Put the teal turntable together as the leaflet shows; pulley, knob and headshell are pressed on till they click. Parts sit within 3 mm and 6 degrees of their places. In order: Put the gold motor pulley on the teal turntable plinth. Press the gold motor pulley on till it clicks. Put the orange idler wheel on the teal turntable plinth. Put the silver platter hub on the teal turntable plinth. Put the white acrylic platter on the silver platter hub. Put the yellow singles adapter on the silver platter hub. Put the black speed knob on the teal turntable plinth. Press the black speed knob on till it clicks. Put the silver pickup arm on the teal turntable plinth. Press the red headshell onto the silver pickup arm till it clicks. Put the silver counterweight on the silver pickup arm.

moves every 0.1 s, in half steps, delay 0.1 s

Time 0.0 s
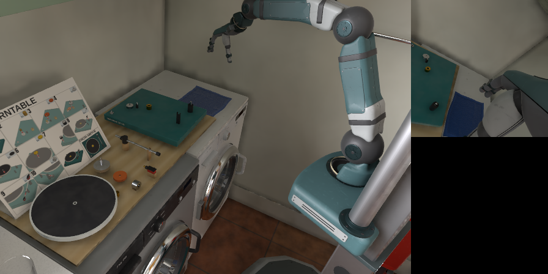C537 R529612546500600500436500577096t515488623i521606624m504606625e608550460

hold
Rm500498500
Ri498500500m500481499
Ri496500500m500456485
Ri495500500m501446462
Rm502460457
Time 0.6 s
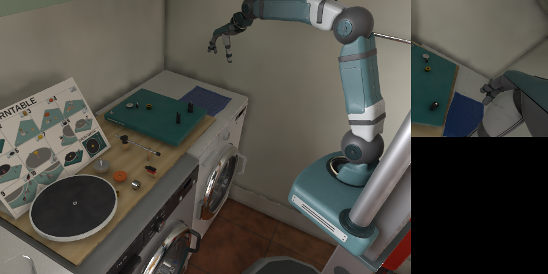C537 R529612546500600500436500577086t515488623i518605624m504571617e608550460

Ri498500500m502483470
hold
Rm500499494
Rt500501500i500499500m500500495
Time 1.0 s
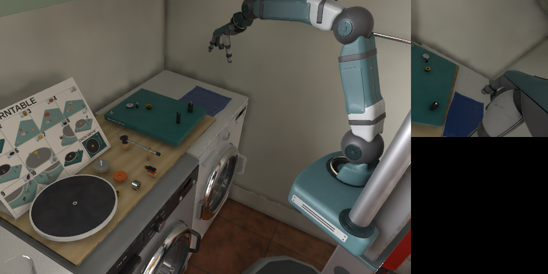C537 R529612546500600500436500577072t515488623i516605624m506543579e608550460

R499494486t500512501i500489501
R496486466500498502500t500513501i500487501
R491484432498494502500t500514501i500485501
R485490399499490504500t500513500i500486500
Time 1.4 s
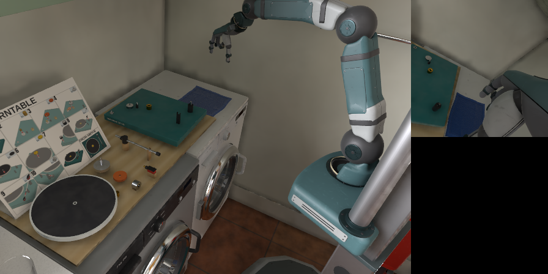C537 R529611542499600500435499576054t515499624i516593625m506544574e609549458

R482500377497488505500t500513500i500487500
R482508369497488507500t500513500i500488500
R481512365495488507500t500510500i500495500
R481514363494488508500t500503500i500496500
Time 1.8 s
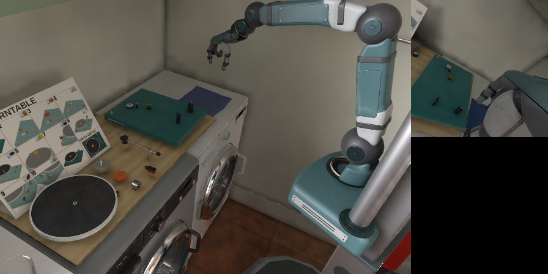C537 R525611517495600498429497570031t515515625i516577625m506544574e616544446

R478516361494486508500t500502500
R478520361494486510500t500504499i500493499
R478522361492486510500t501521496i502478495m500500497
R478522361490484509500t500508499i500492499m500500499
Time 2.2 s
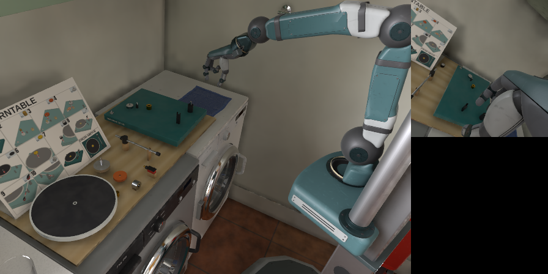C537 R522615490489599494423495563022t515520624i516571625m506544574e625541435

R478522359490484509500t500495501i499508501m500500501
R478524359490484509500
R478526361488482509500
R478528361488482509500
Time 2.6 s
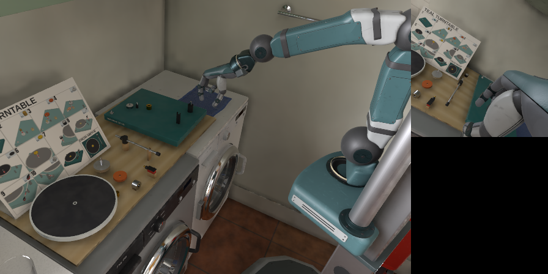C537 R518619463484598486416494554023t515521624i515573625m506544574e631540431

R478530361487482507500
R478530361485482507500
R478532361485482507500
R478532361485482507500
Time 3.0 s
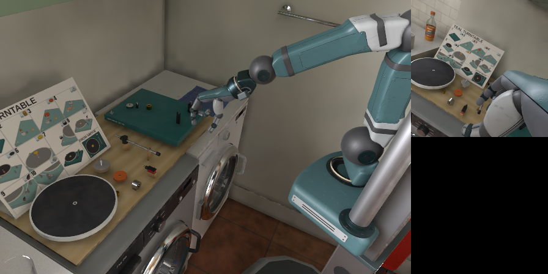C537 R514625436481595476411493544025t515519624i515574625m506544574e631540430

R480534361485482506500
R480536361484484504500
R478538361484484504500
R478538361484484504500
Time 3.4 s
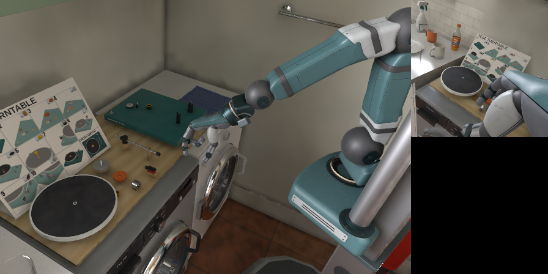C537 R510632409481592465406494534025t515519624i515574625m506544574e624541429

R481540363484486504500
R481542365484486502500
R481546365484486502500
R482550367486488501500
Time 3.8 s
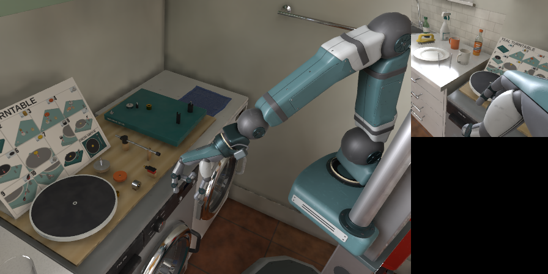C537 R506640383484588454403496525025t515519624i515574625m506544574e612543424

R482552369486488501500
R481556371485488499500
R481562373487490499500
R482568377487490499500
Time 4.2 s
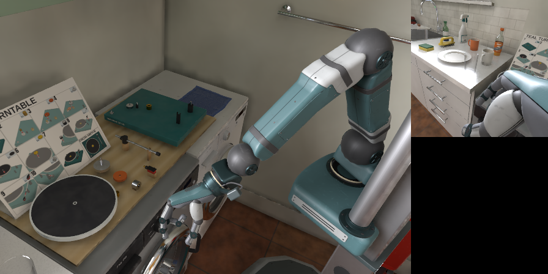C537 R502651357489583445402498517025t515519624i515574625m506544574e598550414

R485576389490492500500
R486584405492494500500
R490580430492496500500
R493566459
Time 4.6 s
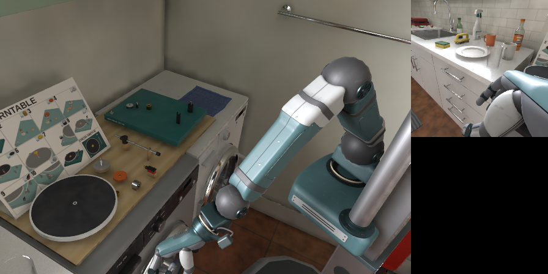C537 R499666335493580440401500511025t515519624i515574625m506544574e585562400

R498542482
R499518494498500500500
hold
hold
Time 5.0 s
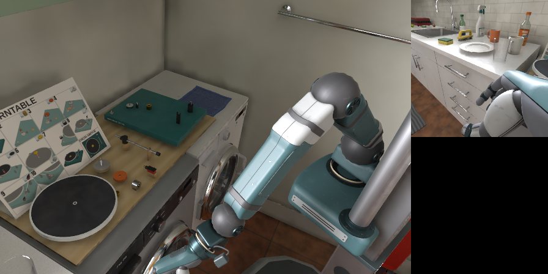C537 R499674331493578438401500511025t515519624i515574625m506544574e580569395

hold
R500500502 B500500495
B500500483
B500500467
R499500504 B500500450
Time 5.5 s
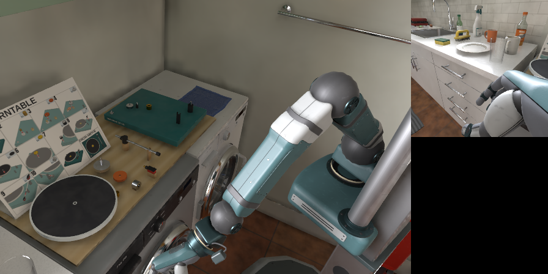C537 R496674336491578438401500514025t515519624i515574625m506544574e580569396

B500500438
R498498502 B500500429
B500500426
B500500427
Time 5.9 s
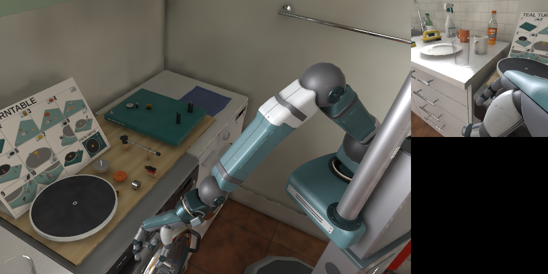C537 R484674364480578441405500532025t515519624i515574625m506544574e577569407

R500500502 B500500432
B500500441
R502500500 B500500454
B500500470
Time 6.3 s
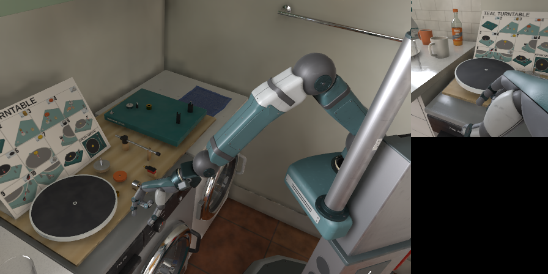C537 R476674394470578446413500549025t515519624i515574625m506544574e576569420

hold
R500500498 B508500498
R500500498 B523500501
B539500501
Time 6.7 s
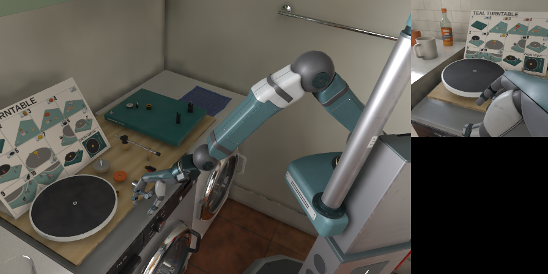C537 R475674401468578447414499552025t515519624i515574625m506544574e576569425

B551500500
B559500500
B561500500
B557500500
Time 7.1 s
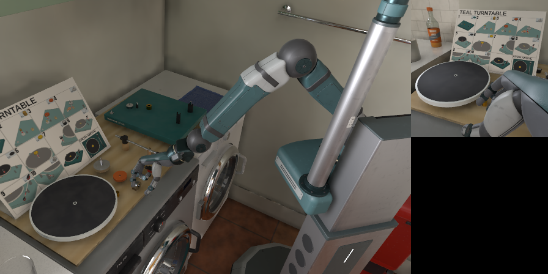C537 R470674422468578447414500552025t515519624i515574625m506544574e571569443

B548500500
B535500500
B519500500
hold
